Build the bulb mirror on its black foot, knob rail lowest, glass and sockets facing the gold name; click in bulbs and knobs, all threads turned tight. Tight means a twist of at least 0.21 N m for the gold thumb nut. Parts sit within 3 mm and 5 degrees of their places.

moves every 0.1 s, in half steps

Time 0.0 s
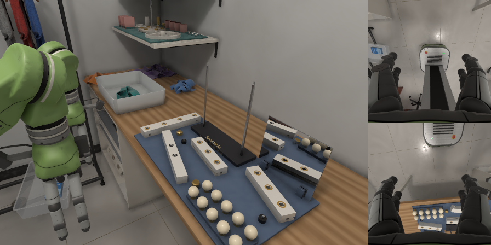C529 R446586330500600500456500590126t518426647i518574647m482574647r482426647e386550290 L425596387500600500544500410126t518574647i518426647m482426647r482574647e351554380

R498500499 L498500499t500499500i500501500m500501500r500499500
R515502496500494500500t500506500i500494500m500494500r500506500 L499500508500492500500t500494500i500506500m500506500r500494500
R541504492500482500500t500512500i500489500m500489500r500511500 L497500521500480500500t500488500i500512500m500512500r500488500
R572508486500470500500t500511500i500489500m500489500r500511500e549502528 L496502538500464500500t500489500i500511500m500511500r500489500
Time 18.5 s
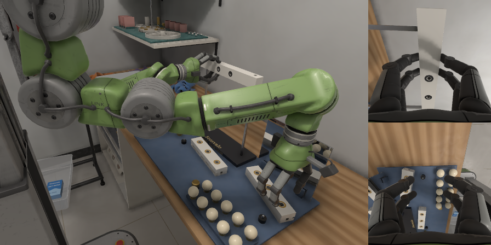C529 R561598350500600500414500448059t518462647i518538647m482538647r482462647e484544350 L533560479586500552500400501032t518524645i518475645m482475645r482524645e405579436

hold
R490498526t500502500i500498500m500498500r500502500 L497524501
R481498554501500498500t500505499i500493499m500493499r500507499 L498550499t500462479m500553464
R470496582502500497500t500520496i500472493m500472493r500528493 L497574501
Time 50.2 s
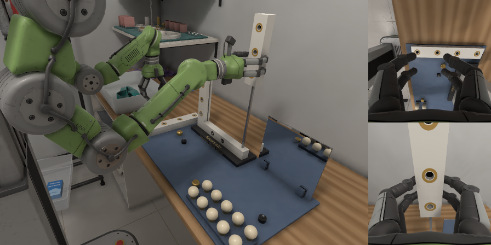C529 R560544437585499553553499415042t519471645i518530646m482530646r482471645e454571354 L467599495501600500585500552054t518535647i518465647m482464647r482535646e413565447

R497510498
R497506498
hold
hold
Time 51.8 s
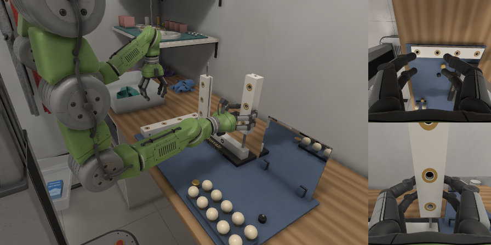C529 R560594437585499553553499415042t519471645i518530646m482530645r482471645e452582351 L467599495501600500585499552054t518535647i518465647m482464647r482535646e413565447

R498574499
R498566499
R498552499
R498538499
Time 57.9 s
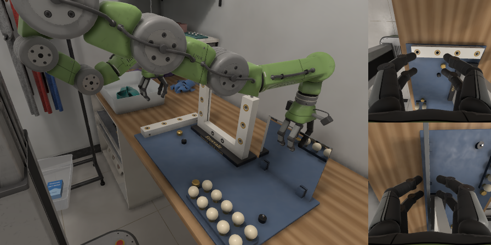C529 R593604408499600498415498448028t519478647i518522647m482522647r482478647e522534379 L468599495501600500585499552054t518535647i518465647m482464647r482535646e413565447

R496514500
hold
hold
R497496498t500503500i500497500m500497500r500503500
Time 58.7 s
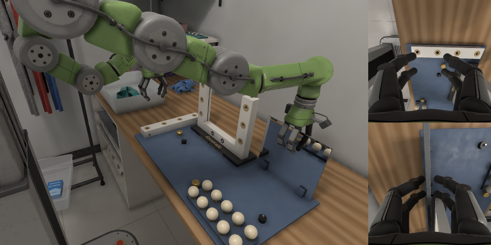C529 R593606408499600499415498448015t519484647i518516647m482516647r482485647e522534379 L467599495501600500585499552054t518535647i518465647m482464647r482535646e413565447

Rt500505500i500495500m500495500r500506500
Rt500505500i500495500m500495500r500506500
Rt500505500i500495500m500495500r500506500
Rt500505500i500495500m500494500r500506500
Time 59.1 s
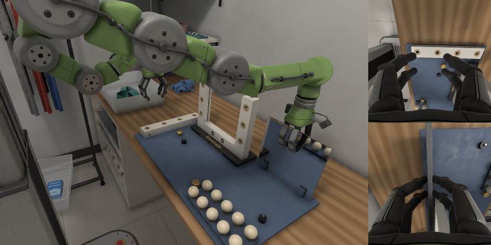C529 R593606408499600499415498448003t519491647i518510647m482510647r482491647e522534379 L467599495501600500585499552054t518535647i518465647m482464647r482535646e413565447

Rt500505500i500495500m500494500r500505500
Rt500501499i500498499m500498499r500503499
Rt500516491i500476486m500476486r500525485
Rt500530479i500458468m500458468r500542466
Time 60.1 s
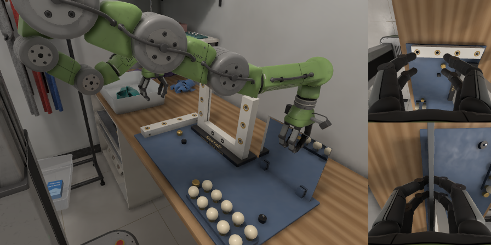C529 R593606408499600499415498448000t519495645i518507646m482507646r482495646e522534379 L468599495501600500585500552054t518535647i518465647m482464647r482535646e413565447

hold
hold
R496492500
hold
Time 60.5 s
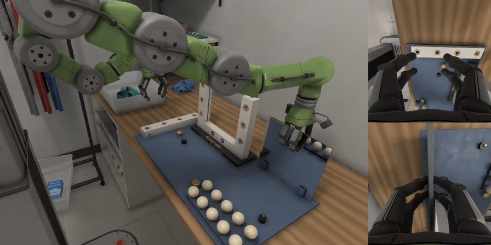C529 R593606407499600499415498448000t519495645i518507645m482507646r482495646e522534379 L468599495501600500585500552054t518535647i518465647m482464647r482535646e413565447

R494486499
R494464499
R493442501
R490422506
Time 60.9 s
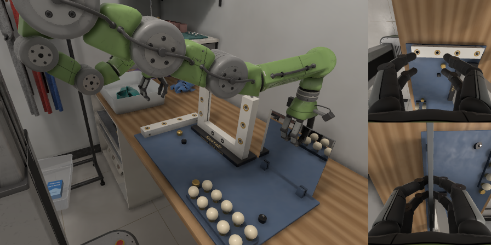C529 R593598408499600499415499448000t519495645i518507645m482507646r482495646e521536379 L468599495501600500585500552054t518535647i518465647m482464647r482535646e413565447

R481412517
R466406536
R452408553500500500500
R445408565
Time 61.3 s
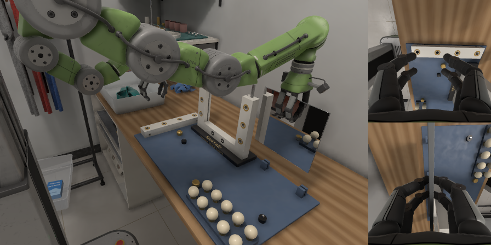C529 R586579417500600499415500448000t519495645i518507645m482507646r482495646e519536383 L468599494501600500585500552054t518535647i518465647m482464647r482535646e413565447

R446408568500500500500
R446412571
R445418570
R443420573
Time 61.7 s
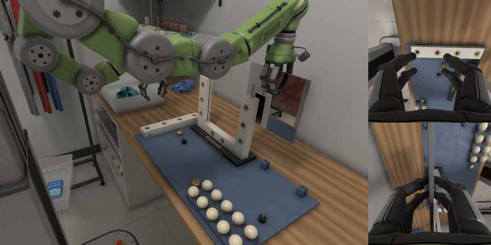C529 R575562432501600499415500448000t519495645i518507645m482507646r482495646e515529391 L468599495501600500585500552054t518535647i518465647m482464647r482535646e413565447

R442420578502500501500t499535473
R440422579e475416541 Le503502502
R442422578
R442422578
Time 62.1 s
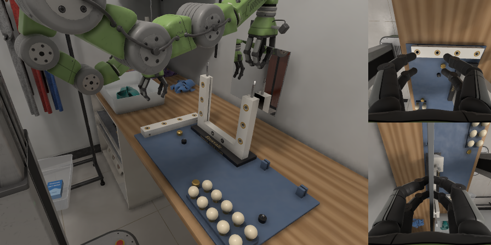C529 R564546450500600500415500448000t518495645i518507645m482507646r482495646e509512400 L467599495501600500585500552054t518535647i518465647m482464647r482535646e413565447

R448430576
R468442569
R488458558
R493466549
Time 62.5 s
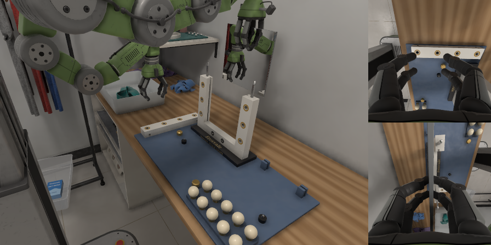C529 R558536465500600499415499448000t518495645i518507645m482507646r482495646e508499411 L467599495501600500585500552054t518535647i518465647m482464647r482535646e413565447

R468472532
R436476517
R430488498
R444496485
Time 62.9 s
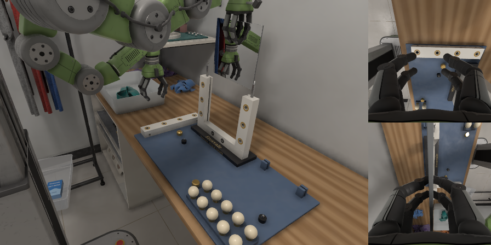C529 R547532469501600500415500448000t518495645i518507645m482507646r482495646e502498413 L467599495501600500585500552054t518535647i518465647m482464647r482535646e413565447

R469500482
hold
R501498494
hold
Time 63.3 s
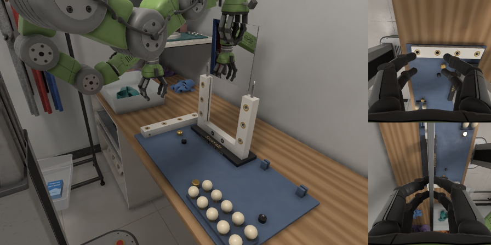C529 R545533468500600500415500448000t518495645i518507645m482507646r482495646e499498411 L467599495501600500585500552054t518535647i518465647m482464647r482535646e413565447

hold
hold
hold
hold
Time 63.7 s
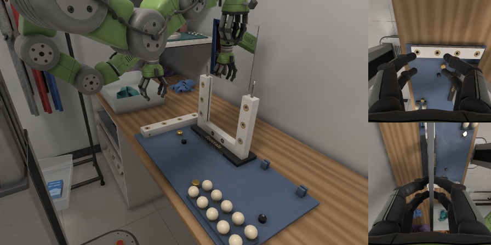C529 R545533468500600500415500448000t518495645i518507645m482507646r482495646e499498411 L467599495501600500585499552054t518535647i518465647m482464647r482535646e413565447

hold
hold
R500498496
R501500494
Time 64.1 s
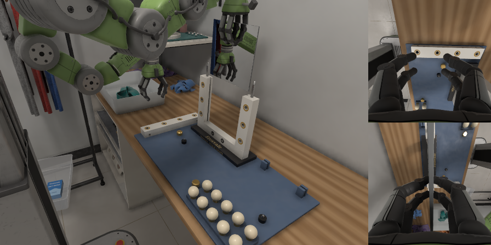C529 R545533468500600500415500448000t518495645i518507645m482507646r482495646e499498411 L467599495501600500585500552054t518535647i518465647m482464647r482535646e413565447

hold
hold
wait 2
R497496496t501534474
R497498498497500498500
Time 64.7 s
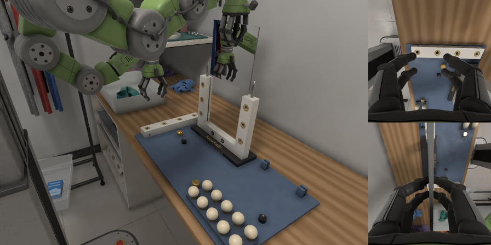C529 R545534468500600500415500448000t519495645i518507645m482507646r482495646e500499411 L467599495501600500585499552054t518535647i518465647m482464647r482535646e413565447

R495502502494500499500
R494504503493500501500
R492504502494500499500
R493504501e497496505
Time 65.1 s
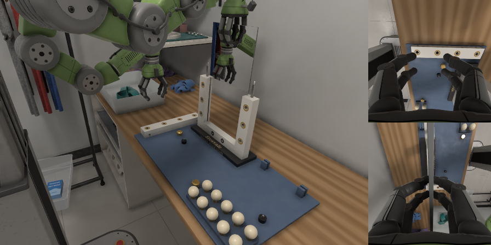C529 R544535469501600495415498448000t519495645i518507645m482507646r482495646e499497413 L467599495501600500585500552054t518535647i518465647m482464647r482535646e413565447

R495504497e499500502
R496506495e502504501
R497506494e503508499
R499506493502500501500e504508497
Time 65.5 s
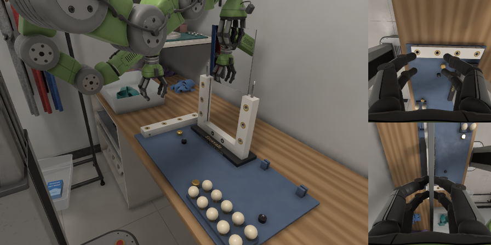C529 R544538469501600494415498448000t519495645i518507645m482507646r482495646e499499413 L467599495501600500585499552054t518535647i518465647m482464647r482535646e413565447

R500506491503500502500e505508496
R500506491e503508495
R499506490502500501500e503508495
R500504491502500501500e505508496
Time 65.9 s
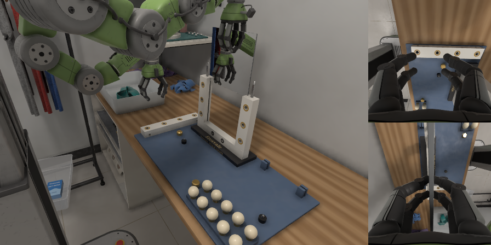C529 R545540468500600496415498448000t519495645i518507645m482507646r482495646e499501412 L467599495501600500585500552054t518535647i518465647m482464647r482535646e413565447

R500506491503500502500e505506496
R499504493e503504495
R499500493
hold
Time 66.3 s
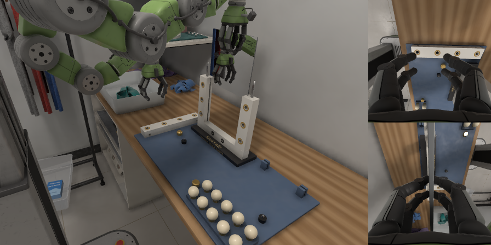C529 R545542468499600498415498448000t519495645i518507645m482507646r482495646e499502411 L467599495501600500585500552054t518535647i518465647m482464647r482535646e413565447

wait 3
R496494495
hold
hold
R496522495e499514497
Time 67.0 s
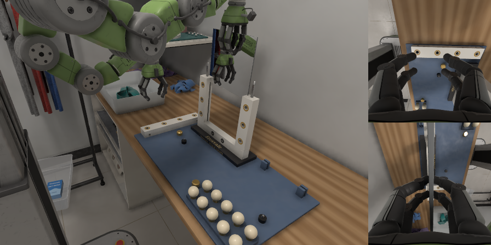C529 R545542468499600498415498448000t519495645i518507645m482507646r482495646e499502411 L467599495501600500585500552054t518535647i518465647m482464647r482535646e413565447

R496552495e497536496
R498578495
R500588496
R498596495
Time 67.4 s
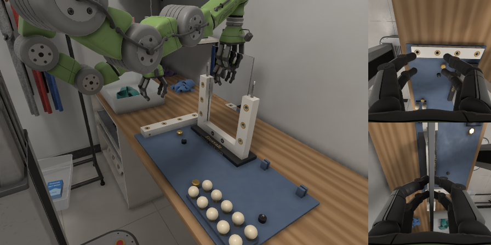C529 R545560468499600498415498448000t519495645i518507645m482507646r482495646e499514410 L467599495501600500585500552054t518535647i518465647m482464647r482535646e413565447

R498598495
R498598495
R497594496
R497584496
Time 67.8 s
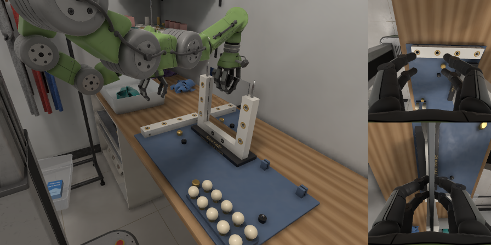C529 R545582468498600497415497448000t519495645i518507645m482507646r482495646e498528409 L467599495501600500585499552054t518535647i518465647m482464647r482535646e413565447

R500568496
R500546496
R498524495
R497506496
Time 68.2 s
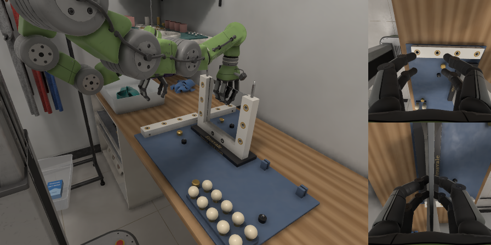C529 R545592467499600498415498448000t519495645i518507645m482507646r482495646e497534408 L467599495501600500585500552054t518535647i518465647m482464647r482535646e413565447

R497498496t499534475i500451452m500451452
hold
hold
R499500497t500527482i500458467m500458467r500541467
Rt500510495i500483492m500483492r500517492
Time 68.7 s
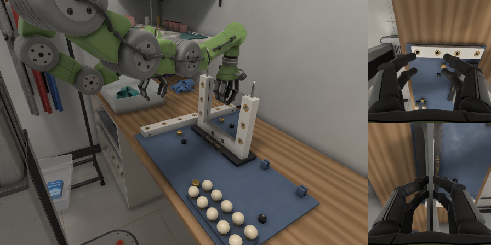C529 R545592467499600498415498448000t519495645i518507645m482507646r482495646e497534408 L467599495501600500585499552054t518535647i518465647m482464647r482535646e413565447

Rt500499500i500500501m500500501r500500501
Rt500499500i500501500m500501500r500499500
Rt500499499i500501499m500501499r500499499
Rt500499499i500501499m500501499r500499499
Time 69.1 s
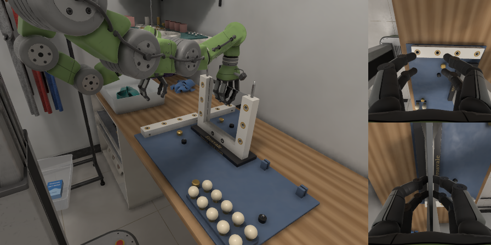C529 R545592467499600498415498448002t519492646i518510646m482510646r482492647e497534408 L467599495501600500585499552054t518535647i518465647m482464647r482535646e413565447

Rt500495500i500505500m500505500r500494500
Rt500489501i500510500m500510500r500488500
Rt500491501r500490500
Rt500495501i500505501m500505501
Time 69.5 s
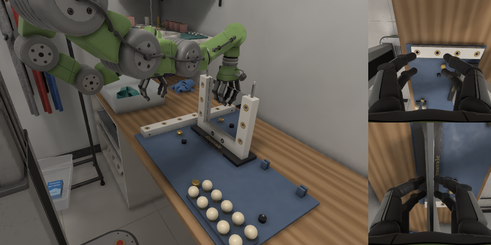C529 R545592467499600498415498448019t519482646i518518646m482518646r482483646e497534408 L467599495501600500585500552054t518535647i518465647m482464647r482535646e413565447

hold
hold
hold
Rr500501500
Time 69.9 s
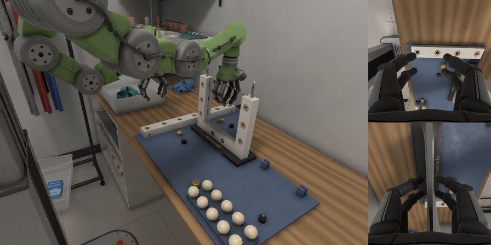C529 R545592467499600498415498448022t519481647i518519647m482519647r482481646e497534408 L467599495501600500585499552054t518535647i518465647m482464647r482535646e413565447

R499498497
hold
R499498497
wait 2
R497472496 L503506499500488500500t500503500i500497500m500498500r500503500
R497442496 L507514499499472502500t500505500i500495500m500495500r500505500e509504505
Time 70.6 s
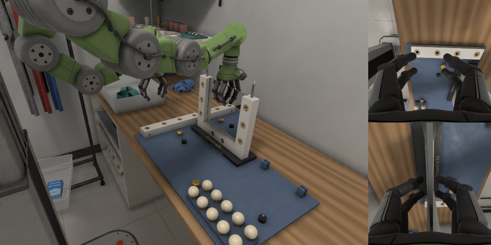C529 R545590467499600498415498448022t519481647i518519647m482519647r482481646e497533408 L468600495501600500583500555055t518536646i518464647m482464647r482536646e413565447

R499414497 L513522498500456500500r500505500e509504505
R492402493e505470507 L515528497500444500500e506506501
R465418476e503492506 L517530498500440500500e508508502
R438444456e490504494 L517530498502438501500t500501500e509514505
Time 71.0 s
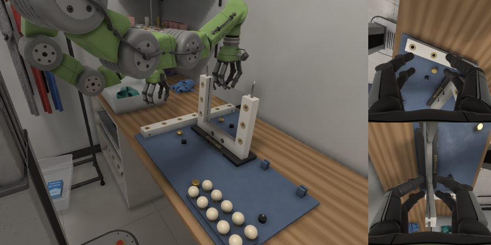C529 R542572466499600498415498448022t519481647i518519647m482519647r482481646e496529408 L471606495500600499557501582063t518540646i518460647m482460647r482540646e415566448

R429476430 L517530498503436499500
R438502410 L517532498501436498500
R473520393 L517530498501436498500
R511530382 L517530498500436500500
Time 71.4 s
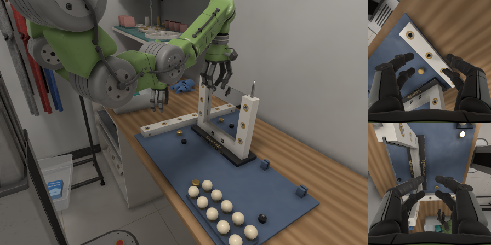C529 R531570449500600499415500448022t519481647i518519647m482519647r482481646e486535393 L475613495500600500512500599064t518540646i518460647m482460647r482540646e417571449

R528534380499500502500 L520532497500438500500
R531536380 L519534499500438500500
R531534380 L516532500500438500500
R529532379 L513530501503442499500
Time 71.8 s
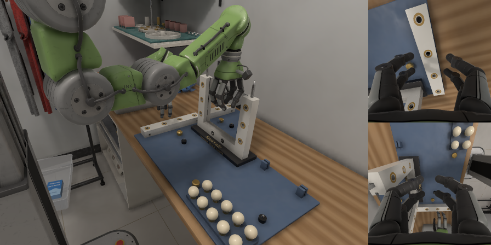C529 R538578424500600499415499448022t519481647i518519647m482519647r482481646e483542377 L479621495500600499467501594064t518541646i518460647m482460647r482540646e419573450

R526532379 L510532499503460499500
R526532379 L504532497501478498500
R526532379498500499500 L499522497
R528534380e479482452 L498506499500498500500e500504500
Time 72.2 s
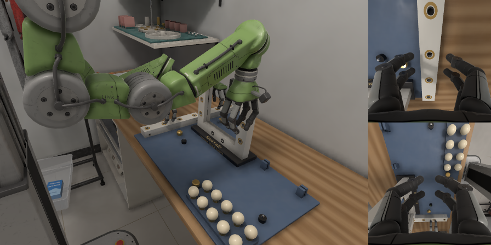C529 R544584398500600499415499448022t519481647i518519647m482519647r482481646e479547365 L480627495500600500448500586064t518541646i518460647m482460647r482540646e419574449

R528534380
R529532383
R527530382
R526530384499500497500
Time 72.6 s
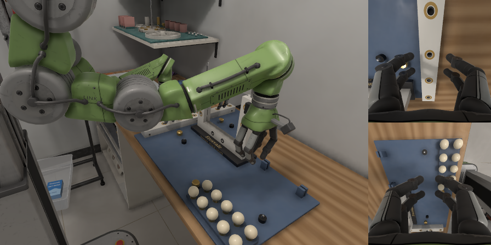C529 R551592372499600499415499448022t519481647i518519647m482519647r482481646e477545356 L480627495500600500448500585064t518541646i518460647m482460647r482540646e419575450

R527530387
R526528393
R519522414
R513514441
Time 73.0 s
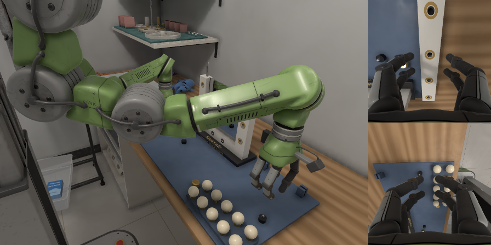C529 R556598350500600500415500448022t519481647i518519647m482519647r482481646e480547350 L481627495500600500448500586064t518541646i518460647m482460647r482540646e419575450

R505506471
R500500491
R498500499500500500500
R497498501
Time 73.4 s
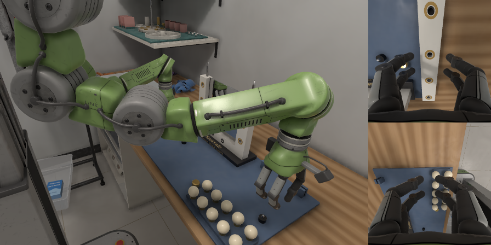C529 R557599346500600500415500448022t519481647i518519647m482519647r482481646e481548349 L481627495500600500448500586064t518541646i518460647m482460647r482540646e419575450

hold
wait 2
R497500501
R496500503
hold
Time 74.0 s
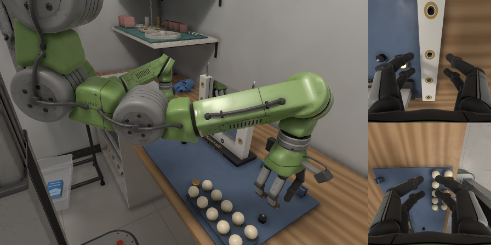C529 R557599347500600500415500448022t519481647i518519647m482519647r482481646e481548349 L481627495500600500448500586064t518541646i518460647m482460647r482540646e419575450

R497498501
hold
hold
Re502508501 L499524502e500516500
L499548502501500498500
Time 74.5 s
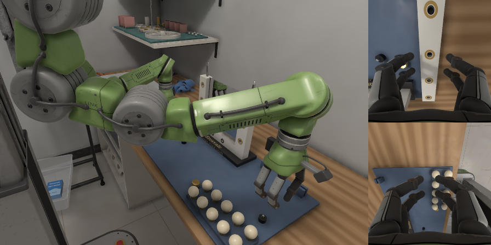C529 R557599347500600500415500448022t519481647i518519647m482519647r482481646e481548350 L481629495500600500448500586064t518541646i518460647m482460647r482540646e419576450

L497550501
L499536502
L498520499
hold
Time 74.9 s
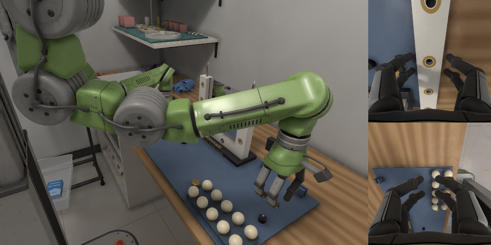C529 R557599347500600500415500448022t519481647i518519647m482519647r482481646e481549350 L481638496500600500448500586064t518541646i518460647m482460647r482540646e419577449

hold
Lt500497500i500503500m500503500r500497500
Lt500492500i500508500m500508500r500492500
L497500501t500488500i500512500m500512500r500488500
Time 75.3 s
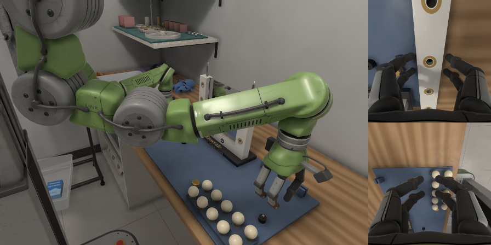C529 R557599347500600500415500448022t519481647i518519647m482519647r482481646e481549350 L481638496500600500448500586058t518537647i518463647m482463647r482537646e419577449

Lt500499500i500502500m500502500r500498500
Lt500488497i500518495m500518495r500483496
Lt500472490i500540483m500539484r500461484
Lt500459480i500555467m500555467r500445467
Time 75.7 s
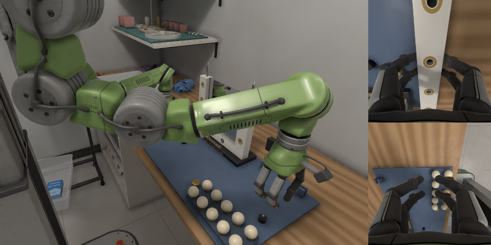C529 R557599347500600500415500448022t519481647i518519647m482519647r482481646e481549350 L481638496500600500448500586043t518530646i518470646m482470646r482530646e419577449

Lt500458479i500556465m500555465r500444465
hold
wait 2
L498470499
L495444497
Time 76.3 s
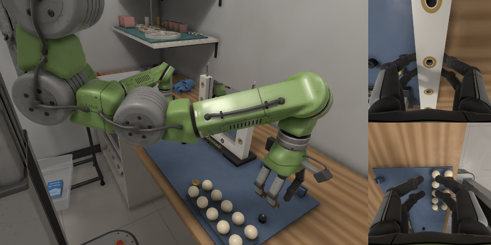C529 R557599347500600500415500448022t519481647i518519647m482519647r482481646e481549350 L481634496500600500448500586042t518529645i518470646m482470646r482529646e419577449

L483428481
L468422464
L450420442
L440420427
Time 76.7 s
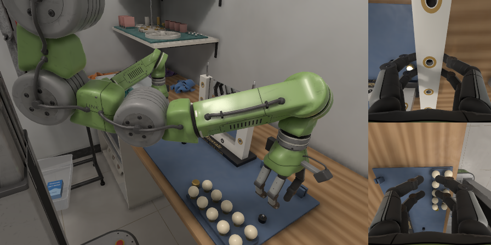C529 R557599347500600500415500448022t519481647i518519647m482519647r482481646e481549349 L473618486501600501448500586042t518529645i518470646m482470646r482529646e413577444

L438420419
L444418420
L452412422504504500500
L461406423513510498500
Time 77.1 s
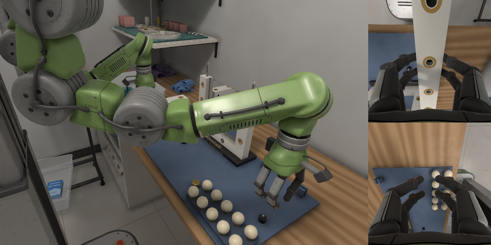C529 R557599347500600500415500448022t519481647i518519647m482519647r482481646e481549350 L462600470501600504450497587042t518529645i518470646m482470646r482529646e400569435

L476408429529520493500
L490412440543532490500
L504424452548536488500
L516434463548536488500
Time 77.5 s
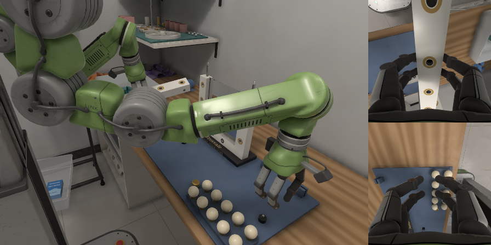C529 R557599347500600500415500448022t519481647i518519647m482519647r482481646e481549350 L461582458513593534469471591042t518529645i518470646m482470646r482529646e387563434

L527440472550536489500
L537444479551538487500
L547446485549538486500
L557448493549536486500
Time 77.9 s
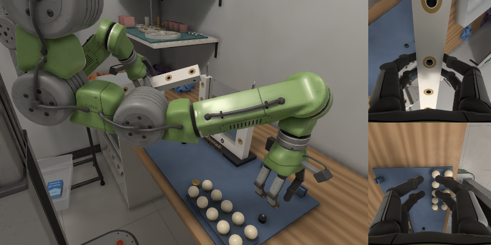C529 R557599347500600500415500448022t519481647i518519647m482519647r482481646e481549350 L471570455534573559489440580042t518529645i518470646m482470646r482529646e387564439

L566450501551536487500
L575454505551536487500
L587456512551538487500
L597458520549538486500
